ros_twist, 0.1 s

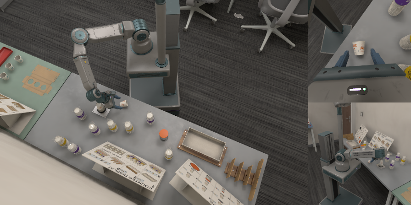R 223 412 56, -54 -10 -83, -19 98 0, 67. Base. Camera -50 1038 1443, 2 -41 -91, -100 3 -4

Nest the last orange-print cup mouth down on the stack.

twist: {linear: {x: -0.027, y: -0.012, z: -0.051}, angular: {x: 0.00, y: 0.00, z: 0.00}}
gripper: {position: 0.067}
cmd_vel: {linear: {x: 0.000, y: 0.000}, angular: {z: 0.00}}
